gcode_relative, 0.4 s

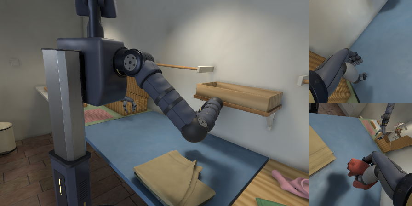R 384 -363 149, 13 7 -99, 1 100 7, 17, tips 15 25 125, 21 58 126, 4 56 125, -13 51 122, -28 53 109. L 536 205 108, 10 -10 -99, -75 65 -14, 37, tips 15 -21 124, 21 -73 125, 4 -73 125, -13 -73 121, -28 -75 109. Base. Camera -486 -649 556, 82 50 -27, 53 -84 5

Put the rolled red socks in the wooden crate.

T1 G91 G1 X-4.8 Y1.7 Z56.5 A0.7 B0.5 C-5.9 S2.2
T2 G91 G1 X0.0 Y0.0 Z0.0 A0.0 B0.0 C0.0 S37.2
